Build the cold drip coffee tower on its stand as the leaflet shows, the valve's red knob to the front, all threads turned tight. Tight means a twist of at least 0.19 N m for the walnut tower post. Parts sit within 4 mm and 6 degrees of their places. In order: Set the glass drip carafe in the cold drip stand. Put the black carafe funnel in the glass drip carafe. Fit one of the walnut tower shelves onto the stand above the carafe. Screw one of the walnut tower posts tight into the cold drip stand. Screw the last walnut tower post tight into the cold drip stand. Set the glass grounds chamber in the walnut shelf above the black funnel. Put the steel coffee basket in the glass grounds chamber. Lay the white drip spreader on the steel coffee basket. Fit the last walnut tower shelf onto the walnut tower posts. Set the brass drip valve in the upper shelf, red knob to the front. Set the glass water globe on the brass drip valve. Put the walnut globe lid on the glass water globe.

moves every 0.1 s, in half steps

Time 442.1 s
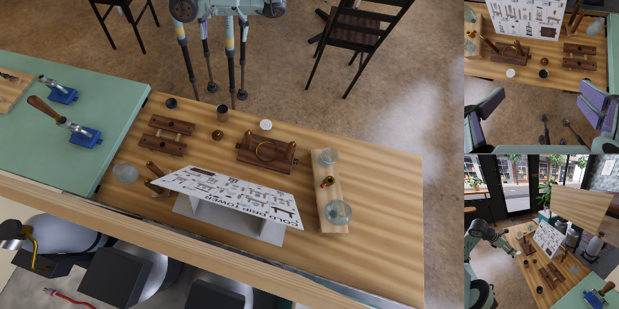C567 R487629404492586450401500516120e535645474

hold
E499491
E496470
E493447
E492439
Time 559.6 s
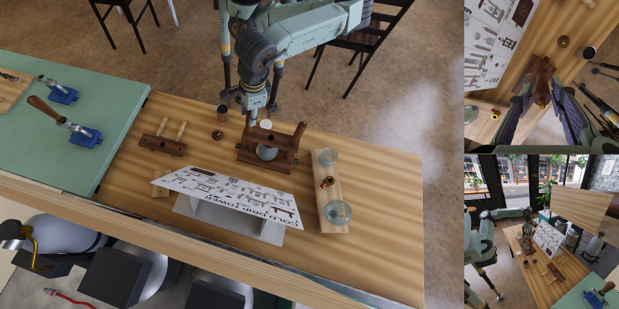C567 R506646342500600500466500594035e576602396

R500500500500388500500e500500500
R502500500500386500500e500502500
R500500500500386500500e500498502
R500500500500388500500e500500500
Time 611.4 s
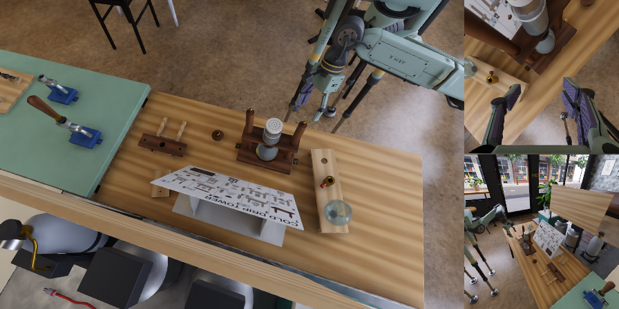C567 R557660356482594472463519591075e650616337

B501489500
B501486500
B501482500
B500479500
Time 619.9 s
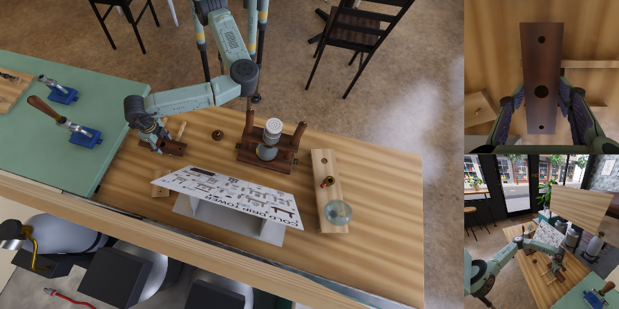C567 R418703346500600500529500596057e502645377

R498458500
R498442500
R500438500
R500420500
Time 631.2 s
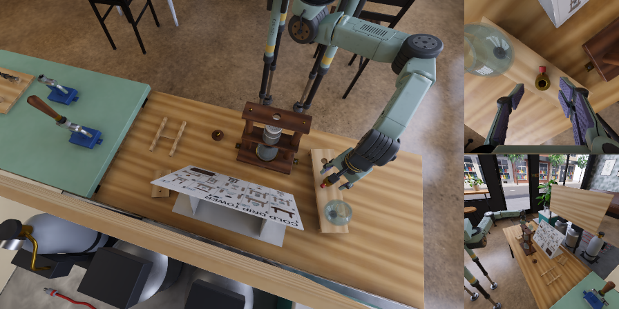C567 R578682301500600500446500584063e629626376

R500514500500500500500
R500506500
hold
hold
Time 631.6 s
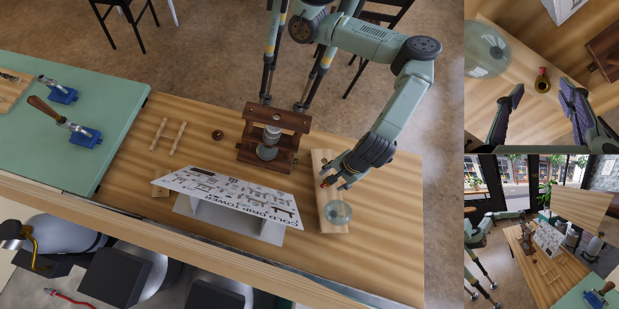C567 R578685301500600500446500584063e629627376

hold
R500518502500498500500
R501538504
R501544504500498498500
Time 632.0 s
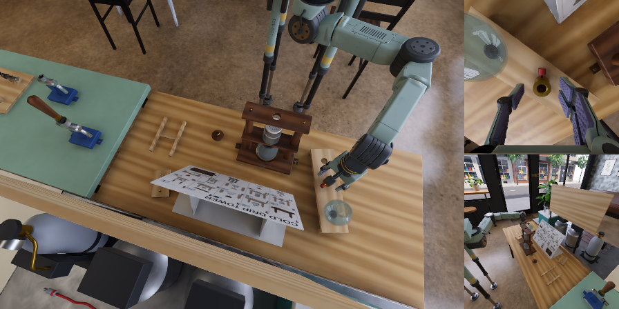C567 R578689301500600500445500583063e629628376

R500534502
R498520500
hold
hold
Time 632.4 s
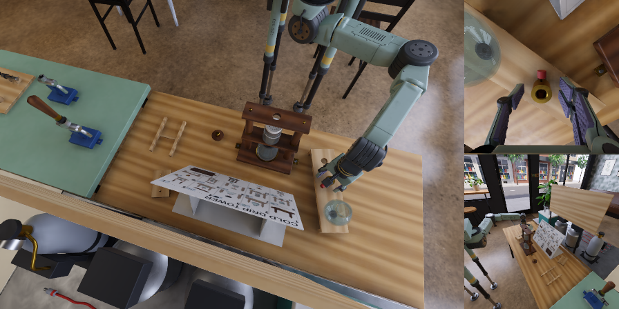C567 R578694302501600500445501583064e629630376

R500498500500500500460
hold
hold
hold
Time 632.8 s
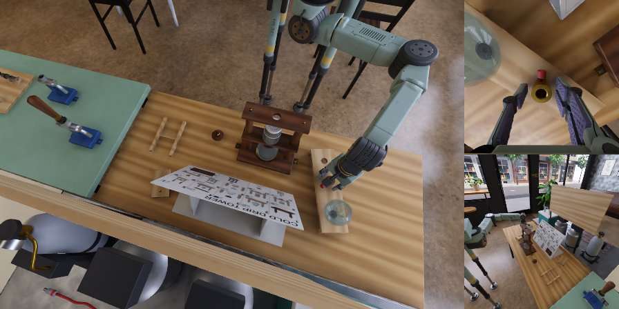C567 R578694302501600500445501583047e629630376

hold
hold
hold
hold
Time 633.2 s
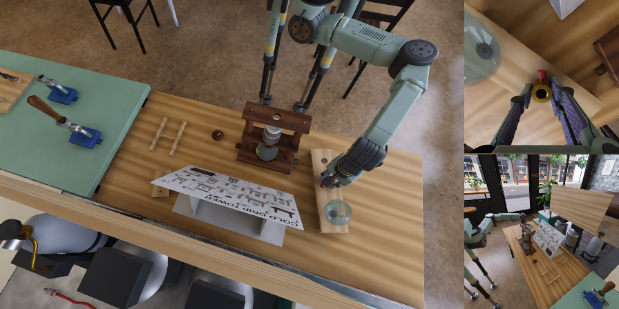C567 R578694302501600500445501583033e629630376

hold
hold
R500480500
R500460500
R498442500500506500500
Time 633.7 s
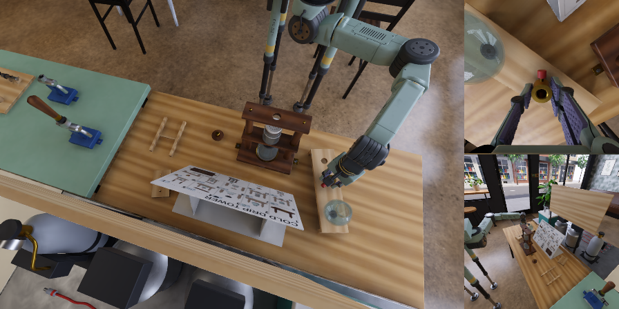C567 R578690301501600499445501583033e629628376

R492438503500514502500
R476424502500530500500
R458414505500548500500
R444408505500562500500
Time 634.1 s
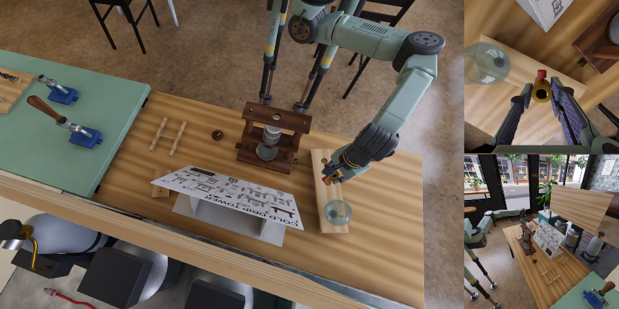C567 R573675302500600499463501593032e627621375

R440408506502568500500
R438408506502572500500
R434406506500576500500
R435406508500578500500
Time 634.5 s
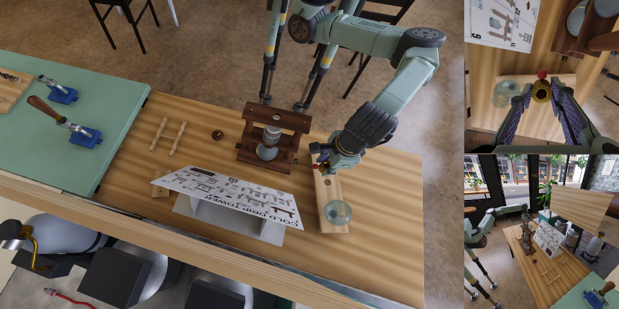C567 R561656303500600500513500599032e619614370

R435406508500580500500
R436410508500580500500
R435410508500582500500
R433410513500582500500
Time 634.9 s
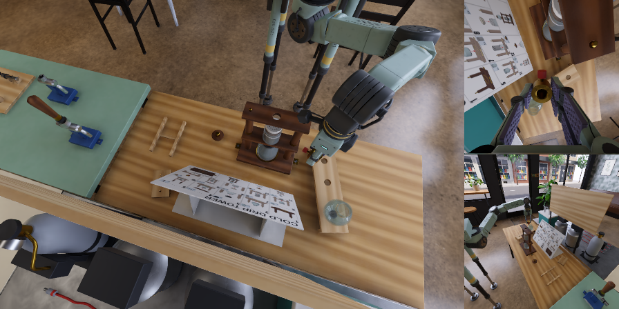C567 R547636305500600500565500576032e607607365

R434410519500582500500
R437418536500580500500
R440432554500576500500e466464503
R449458577500574500500e492470513
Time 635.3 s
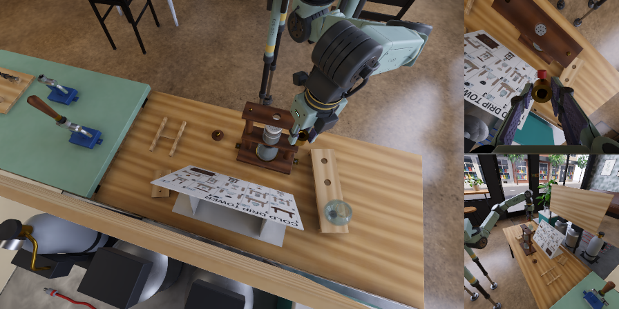C567 R534620312500600499596500528033e597600363

R457478596500572500500e510484515
R467498600500564500500e519504507
R473508595502558500500e516512501
R482520566502542500500e514518498
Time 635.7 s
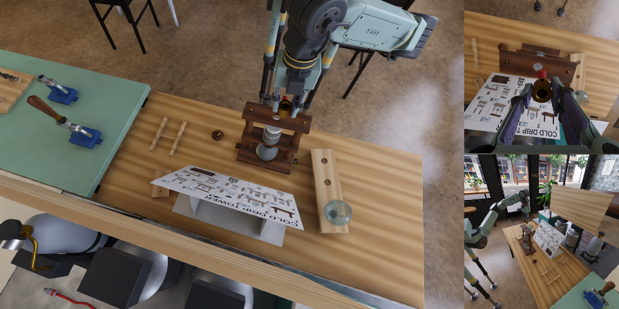C567 R526618332500600498598500481033e600598365

R491526534502524500500
R496522513502512502500
hold
R500502500502500500500
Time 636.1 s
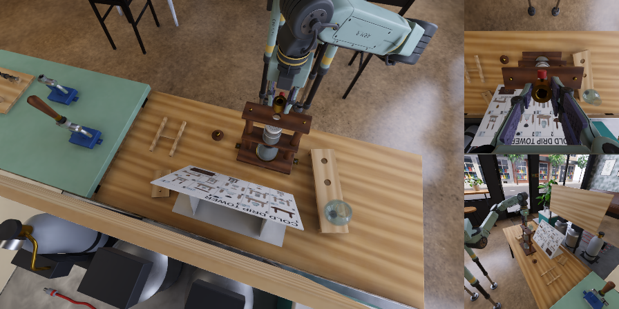C567 R525622336499600499595500469033e601601364

hold
hold
hold
hold
R502512502498498502500
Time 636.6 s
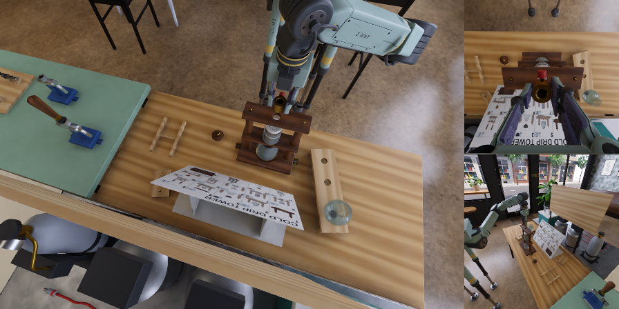C567 R525622336500600500595500470033e601601364

R504526501498496502500e520500511
R504526499e521492515
R502518500e512486514
R500514500e507496507
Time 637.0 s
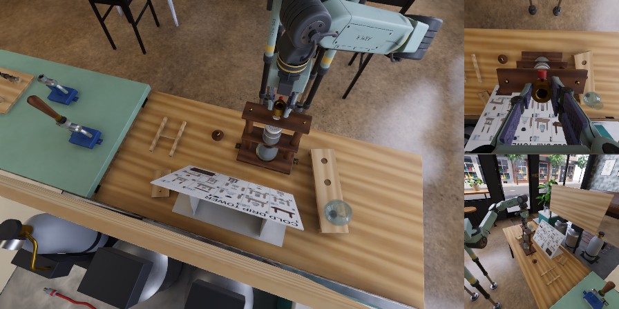C567 R526627336499600499596501471033e604600366

R500514500e506504501
R500520500e508510499
R500528500
R500526500
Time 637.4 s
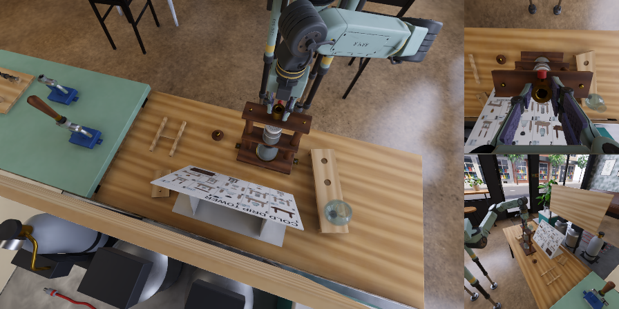C567 R526632336499600499596501471033e605602366

R502518500
R502508500
hold
hold
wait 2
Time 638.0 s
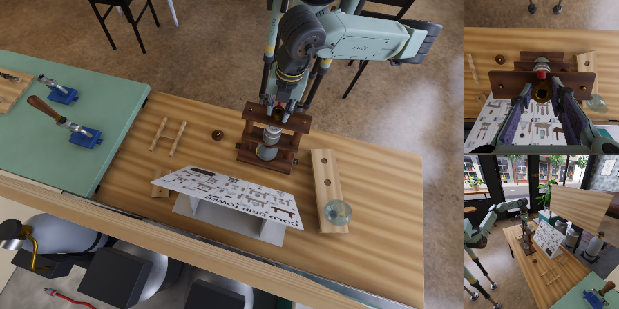C567 R526633336499600499596501471033e606603366

R500504500500500500517
hold
hold
hold
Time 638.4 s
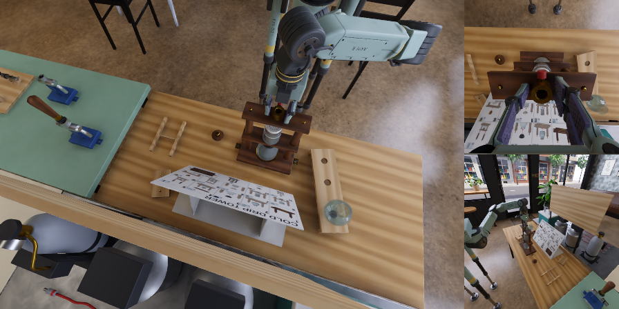C567 R526634336499600499596501471049e606603366

hold
hold
R500488500
R500468500
R502450500498492500509
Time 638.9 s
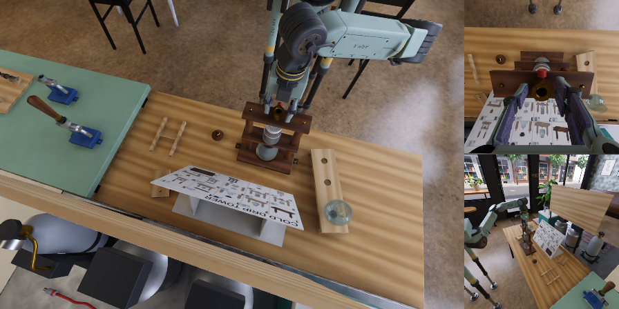C567 R526631336499600499596501471050e605602366

R507442495494476501500
R522448484490456502530
R544460469486438502500
R558480456485428504533
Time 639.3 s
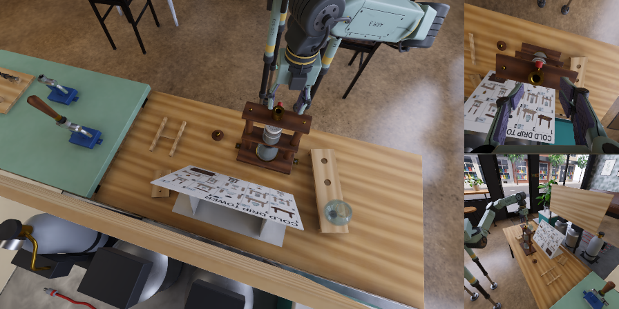C567 R530620333499600492600501499069e607595371

R561496452483424509500e542478548
R558510454482426511527e543492540
R558516454480422511500e542516524
R554520457480424515520e540524520
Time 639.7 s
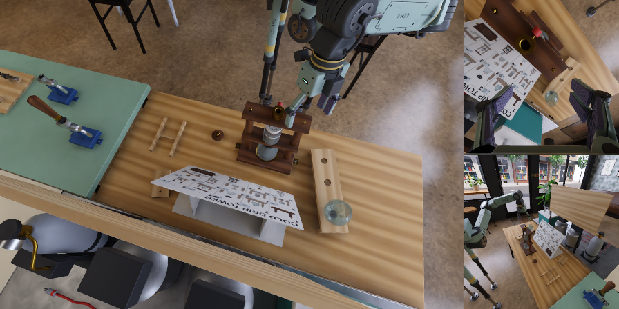C567 R543621323500598479586511550104e615594379

R550524458480426517500e538518524
R548526460481426521506e538522522
R546528460481428523500e536522523
R546530460482428525500e536538512
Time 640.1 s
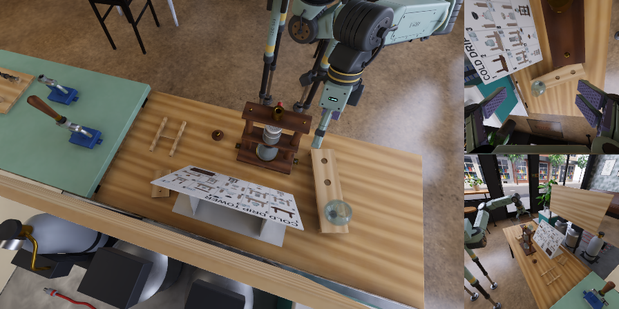C567 R553627315500594466545530584116e623599383

R542530461482430527500e533548505
R542534461480430529500e534544511
R540536461481430531500
R538536461479430534500
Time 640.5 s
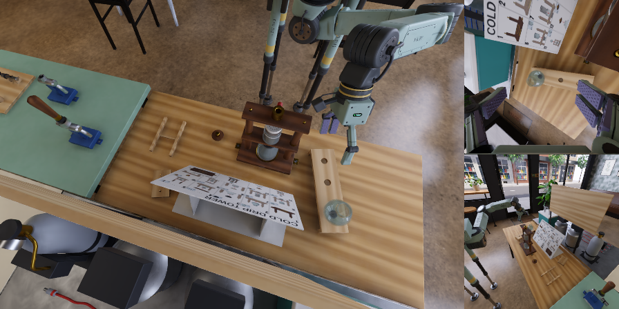C567 R562634307501589454492546589116e630607386

R536538462480434538500
R536542462480434540500
R536544462480436542500
R532548460479438544500
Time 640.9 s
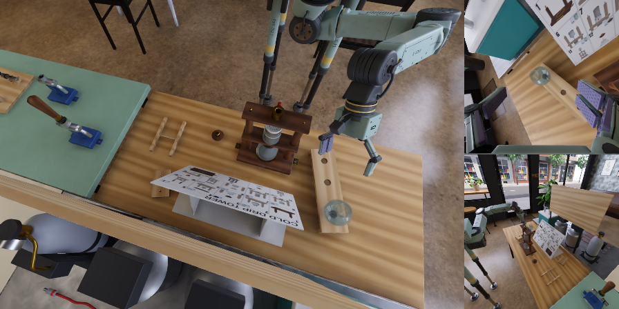C567 R569642299502582443441547565116e635614389

R530550461479440546500e522548513
R528554461479440548500
R526558461480442550500
R522566460480444552500
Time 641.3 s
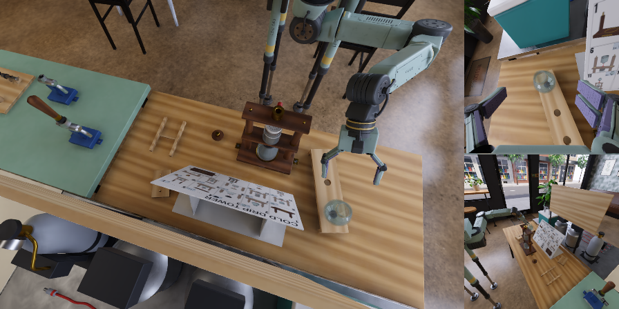C567 R575653290502573432407527526116e639626391

R516568459480450550500
R509562466484460541500
R502548475490476524500
R500530486495490509500
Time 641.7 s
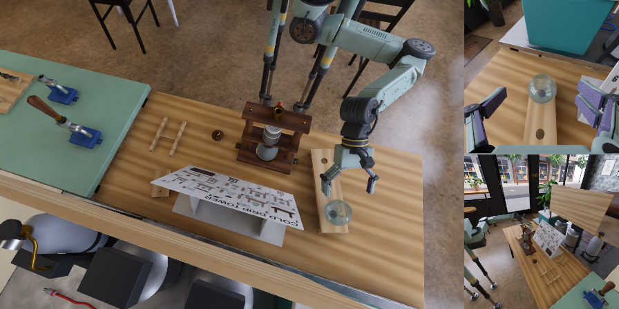C567 R577665283503566425400501497116e640642390

R501514494
R502506498
R502502500500500500500
R500502500
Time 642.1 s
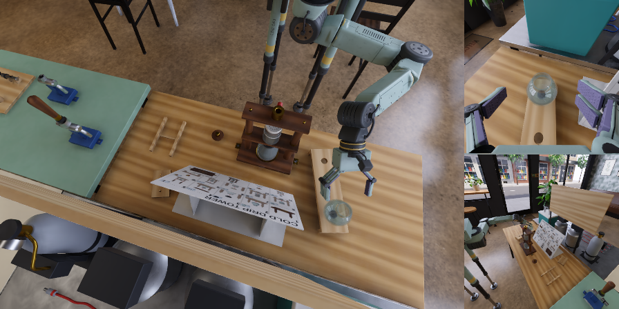C567 R577667282503566425400500496116e640643390

hold
hold
hold
R499520492
R499542482
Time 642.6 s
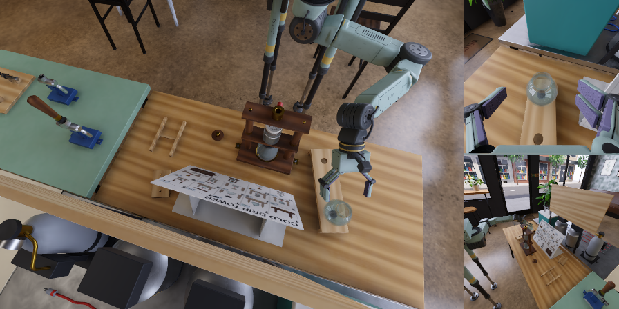C567 R577670282503566425400500496116e640644389

R500556476
R500558476
R499552478
R501548480
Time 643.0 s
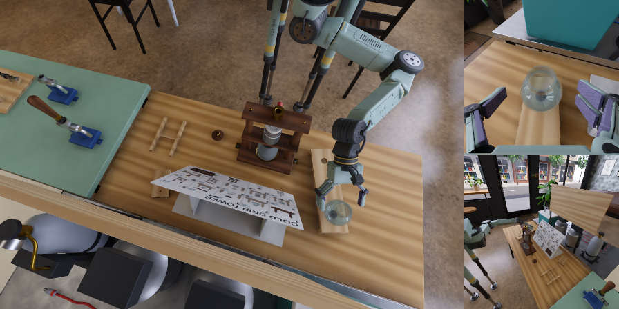C567 R577681277503566425400500496116e638651387

R501546480
R503546479
R499538482
R500530488
